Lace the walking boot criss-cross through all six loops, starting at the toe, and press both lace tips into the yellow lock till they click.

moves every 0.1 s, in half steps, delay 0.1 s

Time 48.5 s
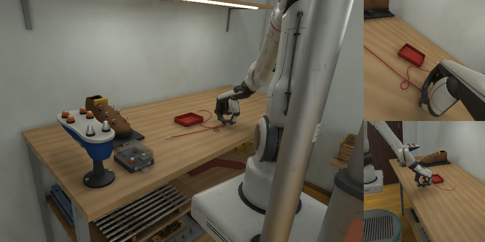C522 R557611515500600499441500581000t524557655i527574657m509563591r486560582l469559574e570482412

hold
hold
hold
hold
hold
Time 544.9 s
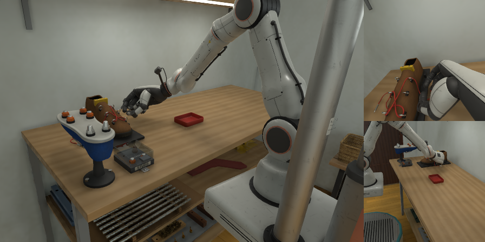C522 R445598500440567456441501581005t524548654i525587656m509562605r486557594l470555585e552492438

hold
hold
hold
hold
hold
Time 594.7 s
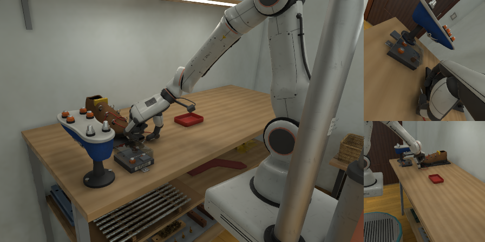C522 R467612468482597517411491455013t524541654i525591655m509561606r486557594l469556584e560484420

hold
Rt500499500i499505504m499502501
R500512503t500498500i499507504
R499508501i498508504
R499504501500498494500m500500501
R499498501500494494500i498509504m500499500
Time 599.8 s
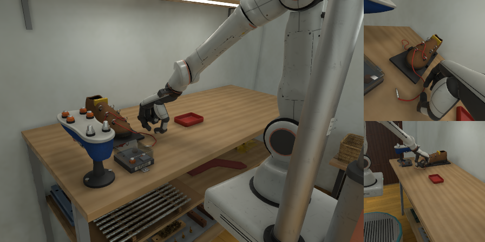C522 R477607478500600500421500561006t524547655i525587656m509561605r486557594l470556585e570481408

hold
hold
hold
hold
hold
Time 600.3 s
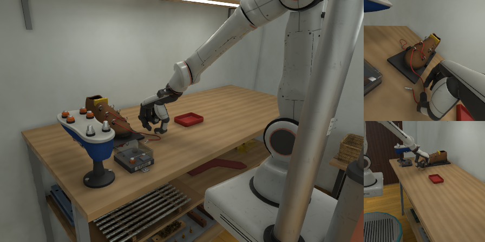C522 R477607479500600500421500562006t524547655i525587656m509561605r486557594l470556585e570481408

hold
hold
hold
hold
hold
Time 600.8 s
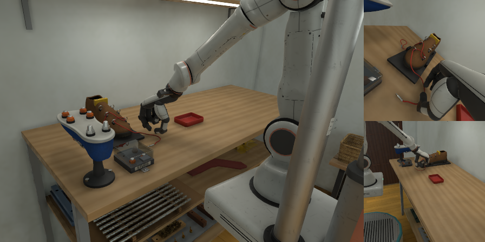C522 R477607479500600500421500562006t524547655i525587656m509561605r486557594l470556585e570481408

hold
hold
hold
hold
hold
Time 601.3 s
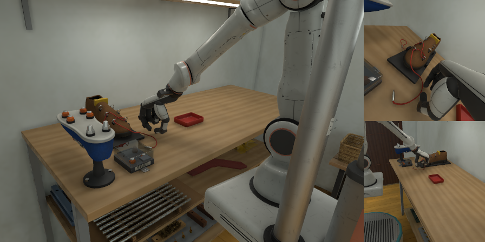C522 R477607479500600500421500562006t524547655i525587656m509561605r486557594l470556585e570481408

hold
hold
hold
hold
hold
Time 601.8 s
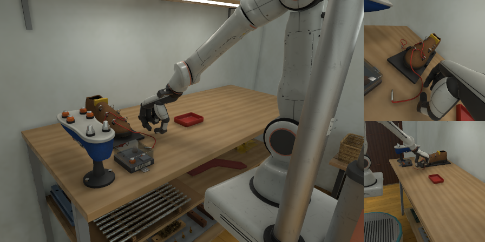C522 R477607479500600500421500562006t524547655i525587656m509561605r486557594l470556585e570481408

hold
hold
hold
hold
hold
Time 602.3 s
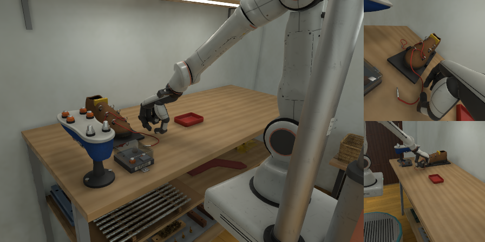C522 R477607479500600500421500562006t524547655i525587656m509561605r486557594l470556585e570481408

hold
hold
hold
hold
hold
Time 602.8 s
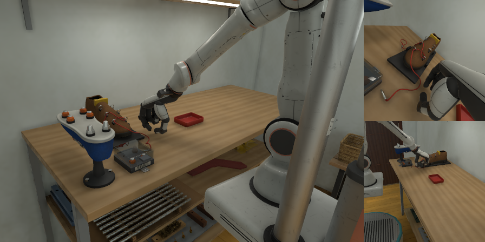C522 R477607479500600500421500562006t524547655i525587656m509561605r486557594l470556585e570481408

hold
hold
hold
hold
hold
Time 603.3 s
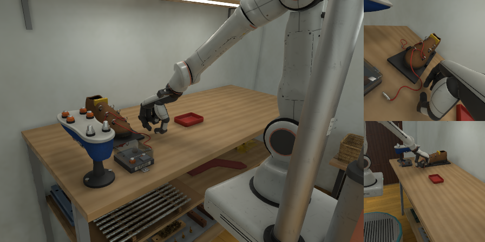C522 R477607479500600500421500562006t524547655i525587656m509561605r486557594l470556585e570481408

hold
hold
R503500497499504499500t500501500i500499500
R504502496497510500500t500503499i500497499m500501497r500500497l501500498
R506504495496516498500t500501500i500499500m500501500r500500499l501500500
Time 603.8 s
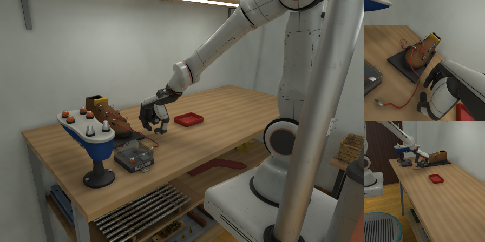C522 R478608478500600499423501564004t524548655i525586656m509562604r486557593l470556584e570481408

R509504495493520495500t500503499i500497499m500500498r500500498l500500498
R509506495495524494500t500499500i500500501m500500502r500500502l500500501
R509506492496526496500
R509508492500524497500
R510508491503524497500
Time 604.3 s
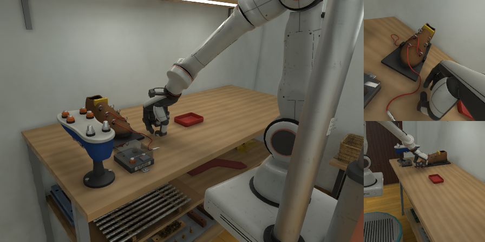C522 R480610476503600494439506579004t524548654i525586657m509562605r486557594l470556584e569481408

R512508489504524499500
R510506491507522502500
R509508492508518503500
R506510492508514503500
R504512496504510502500
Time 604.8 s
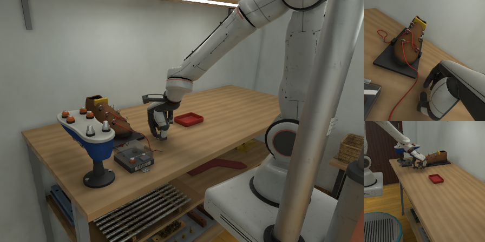C522 R482612474501600500455500589004t524548654i525586657m509562605r486557594l470556585e570480406

R503514497
R501512499
R501508499
R503506500501500499500
hold
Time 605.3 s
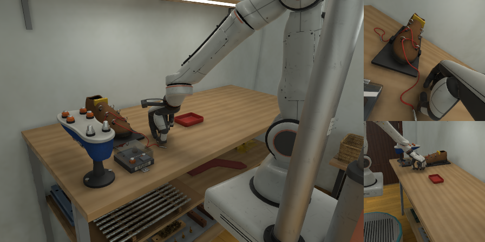C522 R482614474500600501457499590004t524548654i526585656m509562605r486557594l470556585e568481407

R501504499500500500500i499501501
hold
hold
hold
hold
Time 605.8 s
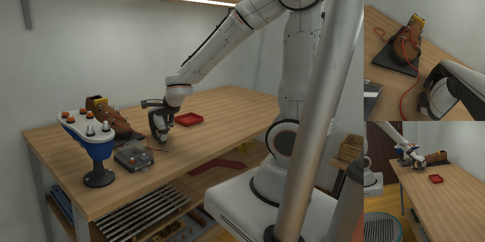C522 R482614474500600501457499590004t524548654i525585656m509562605r486557594l470556585e568481407

Ri499502502
hold
hold
hold
hold
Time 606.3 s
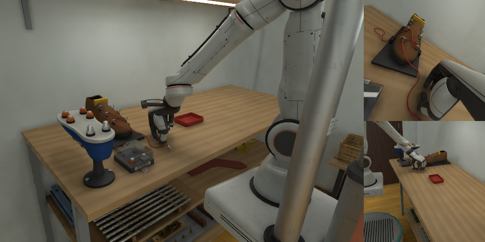C522 R482614474500600501457499590004t524548654i525585656m509562605r486557594l470556585e568481407

Ri499502502
hold
hold
hold
Ri499503502
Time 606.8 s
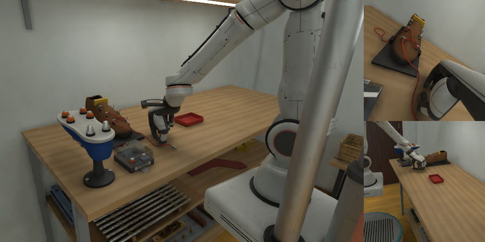C522 R482614474500600501457499590004t524548654i525585656m509562605r486557594l470556585e568481407

Ri499503503
hold
R503504500
hold
hold
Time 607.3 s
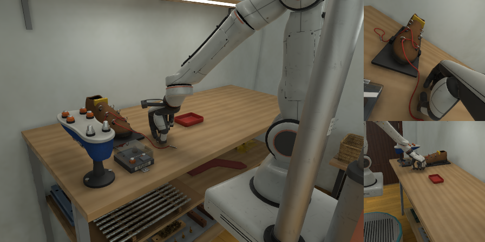C522 R482614473500600501457499590004t524548654i525585657m509562605r486557594l470556585e568481407

hold
hold
Ri499504502
hold
hold
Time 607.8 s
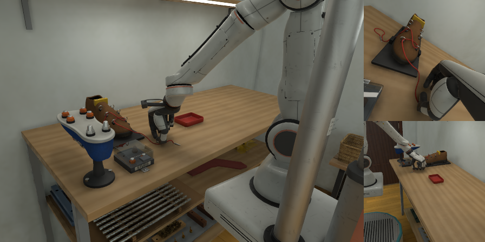C522 R482614473500600501457499590004t524548654i525585656m509562605r486557594l470556585e568481407

Ri499504503
hold
hold
hold
hold
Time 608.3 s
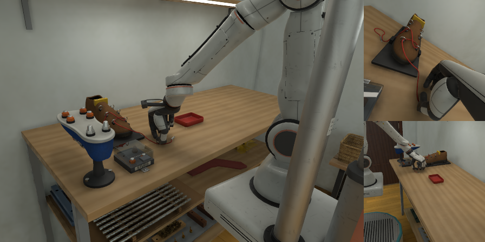C522 R482614473500600501457499590004t524548654i525585656m509562605r486557594l470556585e568481407

hold
hold
hold
hold
hold
